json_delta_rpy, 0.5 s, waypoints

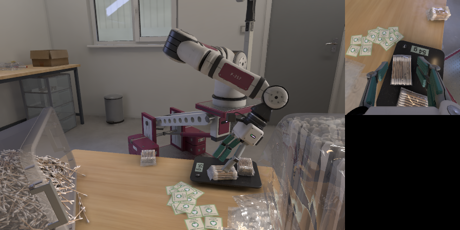R 668 -353 71, -28 -51 -82, -87 49 0, 71. Camera 1143 -848 429, -80 52 -29, 54 84 -1

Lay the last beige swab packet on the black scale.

{"arm": {"position": {"x": -55.3, "y": -24.8, "z": 27.9}, "rotation": {"roll": 1.2, "pitch": -0.2, "yaw": 18.1}}}
